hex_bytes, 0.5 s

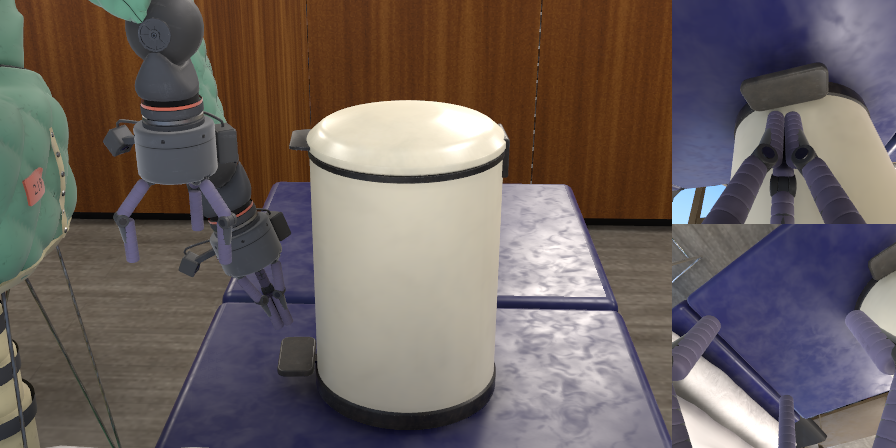R -175 414 925, 0 100 0, 9 0 100, 102. L -90 604 1120, 34 94 -1, -21 8 98, 2. Camera 705, -1 38 92, 100 3 0

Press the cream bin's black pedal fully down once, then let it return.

7FF8018008008007FF0017F98249AA8008007FFFFB
